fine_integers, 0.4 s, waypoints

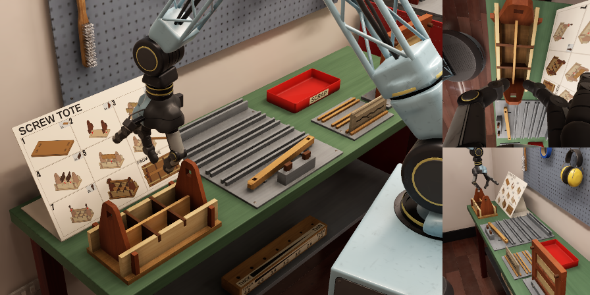R 692 -29 200, 6 -2 -100, 97 -24 6, 26, tips 0 -26 176, 30 123 159, 0 24 178, -30 122 159. Camera -75 1000 1043, 43 -73 -54, -86 -50 0
69210,-2888,20022,24396,19026,526,2638,0,-2588,17570,3034,12290,15865,0,2380,17783,-3034,12233,15922

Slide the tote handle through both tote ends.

65163,-16744,18371,24268,19423,297,2744,0,-2680,17527,3034,12536,15603,0,2427,17779,-3034,12453,15679
